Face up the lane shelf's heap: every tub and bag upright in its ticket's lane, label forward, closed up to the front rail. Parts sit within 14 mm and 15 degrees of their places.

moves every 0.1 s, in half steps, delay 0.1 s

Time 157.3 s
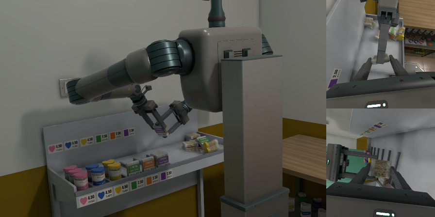C510 R488616727429550450541587529075e615556741 L488611727545582536575488435066e411545631

hold
hold
hold
R505492503
R518482512
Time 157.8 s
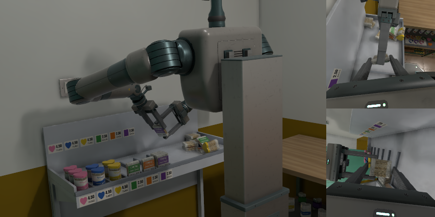C510 R488616727429550450541587529091e615556741 L488611727545582536575488435066e411545631

R541472525501498498500
R566462538499498493500
R587468541499494481500 L499498493497494501500
R600486534499490465500 L496498486490486501500
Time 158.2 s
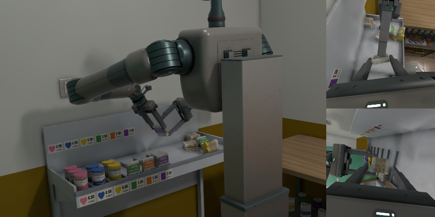C510 R496611732432552449543585529091e621551742 L488611727544582536575488436066e411545631

R606510523499486447505 L492502477478472502500
R612530515500484434500 L487504466467458502500
R615540510501484423500 L483506456457444504500
R618546509504484418500 L479506450453434506500e508468527
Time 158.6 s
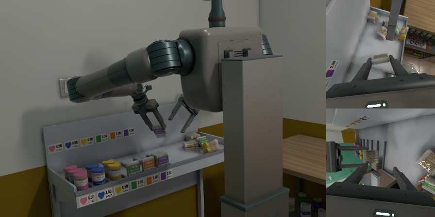C510 R514614736455570444565568533096e621541745 L486612723537588531586480454066e412542633

R620546510506486417500 L479506447452428508500e512468532
R621544511511486417500 L481506447456426510500
R620542513514486416500e425460521 L479504446459424512500
R619538512517486418500e420470518 L479506446460424515500
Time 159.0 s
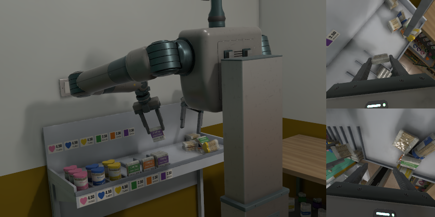C510 R533622738494584446585533541096e613534749 L483613715522595520597478497066e413538637

R609534514519488424500 L478504445464422517500
R592526511516490436500 L479502447466422520500
R568518509514492453500 L482502449471428520500
R539508503 L486502458476440519500
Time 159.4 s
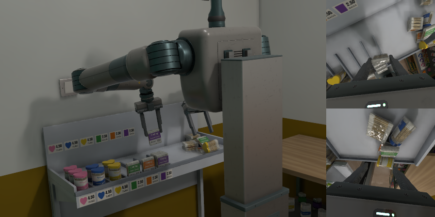C510 R548627741528584454588496547096e603531750 L479614707507600507591491541066e416535642

L489500466483456514500
hold
R500498496501500498500
R499498497
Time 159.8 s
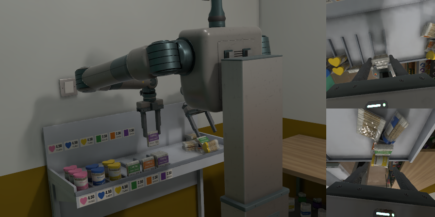C510 R551627741533583456587491548096e602531750 L478615703500600500581500558066e418535644

R499498497
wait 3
R500498496
R498498495 L497498496
hold
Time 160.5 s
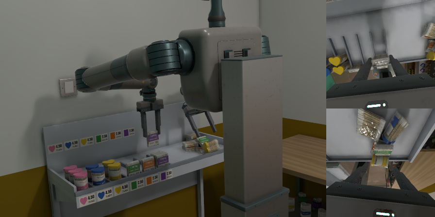C510 R551627741533583456587490547096e602531750 L478615703500600500581500558066e418535644

hold
hold
hold
R499514497 L501518494503500504500
R501532498501500498500 L501542494508500507500
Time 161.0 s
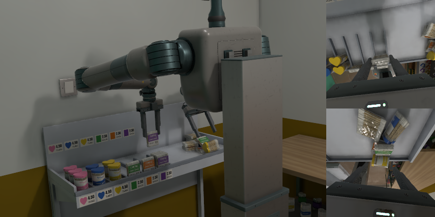C510 R550627741533583456587490547096e601531750 L478615703500600500581500558066e418535644

R505556491 L502574492508500507500
R511568483 L500594491507500504500e511554492
R518568476503500499500 L502600492e515556494
R520560472 L502590492
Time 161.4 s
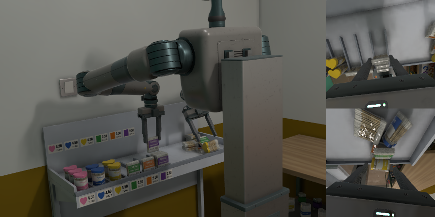C510 R551636740534583456587490547096e600537749 L478626702497600504581500558066e419543643

R519544474 L505568491502500501500
R513532480502500501497 L505550487
R507518488 L504530489
R502508492500500500497 L504518489
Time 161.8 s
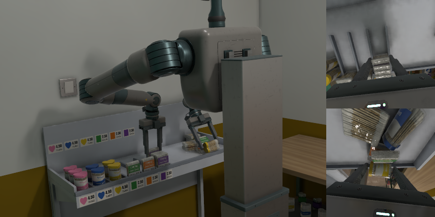C510 R554644737534584457587489547093e601540749 L479638701497600504581500558066e421548642

hold
R499498497500500500497 L503502495500500500507
hold
R499498497500500500497
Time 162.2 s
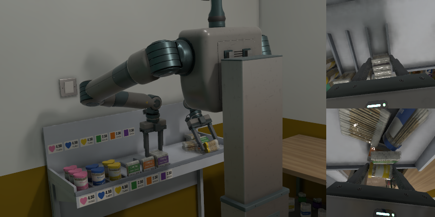C510 R554644736534583457587489547087e601541748 L479639700497600504581500558073e421549642

hold
R500496496500500500497
hold
R501496498500500500497
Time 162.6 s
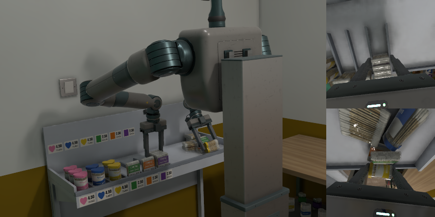C510 R554644736534583457587489547081e601541748 L479640700497600504581500558073e421549642

R501498498
R501498498500500500497
R499498497
L499496497
R499494497 L500488496
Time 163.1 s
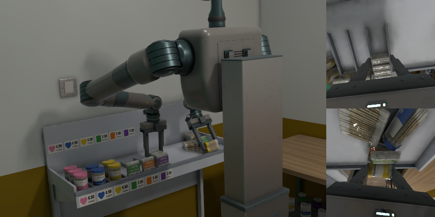C510 R554644736534583456587489547078e601541748 L479640700497600504581500558073e421549642

R498490499 L500474496
R497478501 L499452497
R494464503 L498432499502502496500
R486446504501500503500 L497420505507506488500
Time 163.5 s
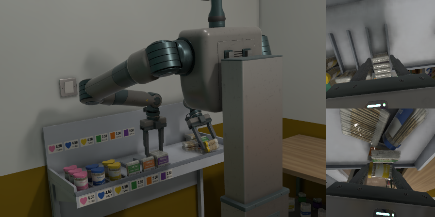C510 R554642737534583457587489547078e601539749 L479634700497600504581500558073e420546642

R473434504503502506500 L496418511513514475500
R444434499508504518500 L490430522521524461500
R414440490512508527500e508462507 L486442529529534447500
R382450483517510541500 L485450535535540439500
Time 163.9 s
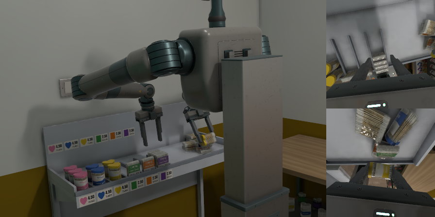C510 R547632737526587459589494546078e604534750 L478622703515598513586481548073e411542633

R362458477520512547500 L484452537542540436508
R351462476523514554500 L483450541549538435500
R348462474524514556500 L481450540550536436500
R347460476524514556500 L479448539554534438500
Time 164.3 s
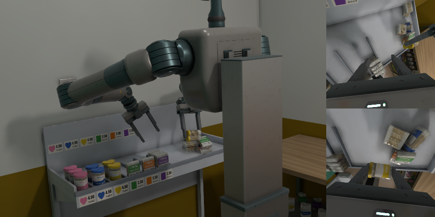C510 R524626734499595469591514540078e605531750 L476615710552581527579443520081e404549615

R347460476524514556500e488504500 L480448537557530442500
R347460476524514556500e479508500 L481454531552524451500
R353460477525514555500 L485464524542518461500
R373462479522512548500 L491476513527512476500
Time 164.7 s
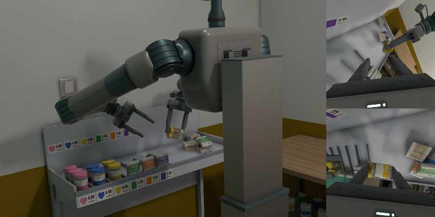C510 R500620730469594484586535537078e602531750 L472607715576554536560421490081e407562607

R400468482517508536500 L499488506514506487500
R439478487510506524500
hold
hold
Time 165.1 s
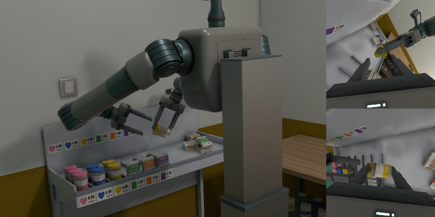C510 R487617728453588492581546536078e599535750 L472606716580547537555418484081e409565607

R499498497501500503500
hold
hold
R501498498
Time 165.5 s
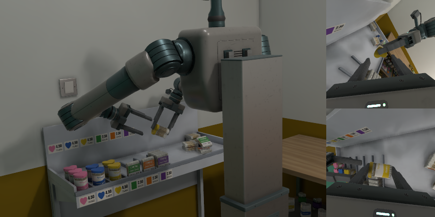C510 R487617728452588492580547537078e600535750 L472606716580547537555418484081e409565607

hold
R502498501
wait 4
L516508504504500500500
L530518512507502499492
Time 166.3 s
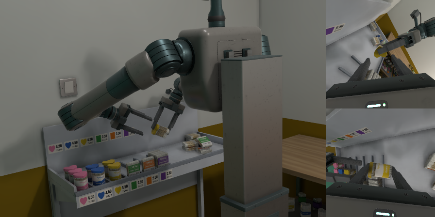C510 R487617729452588492580547537078e600535750 L472606716580547537555418484081e409565607

L547528519510502499500
L554532522509502500500
L554530522
L550526521
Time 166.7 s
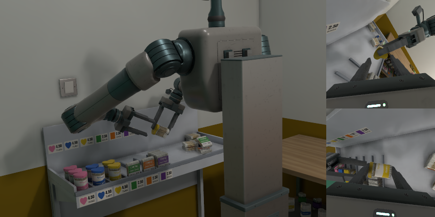C510 R487617729452588492580547537078e600535750 L479611720581545538555419479073e413570610

L542520516
L534516514
L521510507
L512504502501500498486
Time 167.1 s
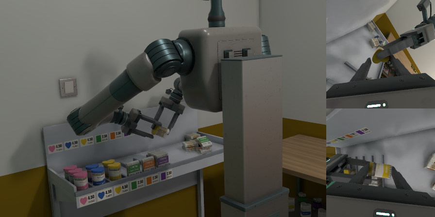C510 R487617729452588492580547537078e600535750 L485614723581545538555419479073e416572614

hold
hold
L501498498500500500500
R500498496500500500516
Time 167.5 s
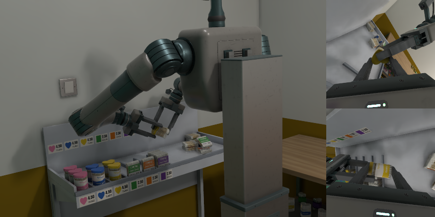C510 R487617729453588492581547537078e600535750 L486615723581544538555419479061e417573614

hold
hold
hold
R503494499
R512478500
